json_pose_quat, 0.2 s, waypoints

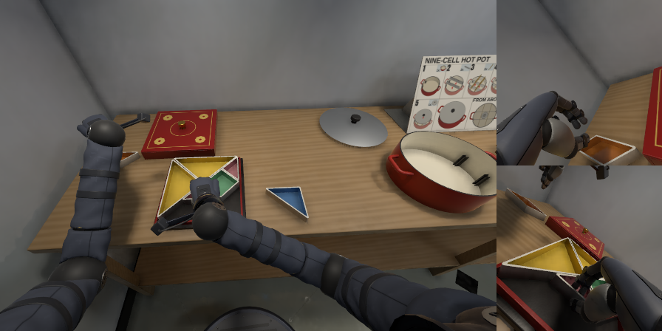R 475 99 40, 30 11 -95, 93 17 32, 10, tips 14 35 124, 23 62 126, 6 58 125, -10 43 57, -22 41 52. L 683 388 134, 36 30 -88, -68 -56 -47, 13, tips 15 -33 124, 24 -61 126, 7 -61 126, -10 -40 66, -21 -40 59. Base. Camera 129 -8 560, 67 -7 -74, -11 -99 0
{"right": {"position": [0.475, 0.099, 0.040], "rotation": [0.081, 0.630, 0.759, 0.142], "gripper": 0.010, "thumb": [0.014, 0.035, 0.124], "index": [0.023, 0.062, 0.126], "middle": [0.006, 0.058, 0.125], "ring": [-0.010, 0.043, 0.057], "little": [-0.022, 0.041, 0.052]}, "left": {"position": [0.683, 0.388, 0.134], "rotation": [0.220, -0.879, 0.411, -0.101], "gripper": 0.013, "thumb": [0.015, -0.033, 0.124], "index": [0.024, -0.061, 0.126], "middle": [0.007, -0.061, 0.126], "ring": [-0.010, -0.040, 0.066], "little": [-0.021, -0.040, 0.059]}, "base": [0.000, 0.000, 0.000]}

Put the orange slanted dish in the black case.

{"right": {"position": [0.475, 0.099, 0.044], "gripper": 0.012, "thumb": [0.014, 0.033, 0.124], "index": [0.023, 0.060, 0.126], "middle": [0.006, 0.061, 0.125], "ring": [-0.010, 0.041, 0.064], "little": [-0.021, 0.039, 0.058]}, "left": {"position": [0.683, 0.388, 0.135], "gripper": 0.014, "index": [0.024, -0.061, 0.125]}}
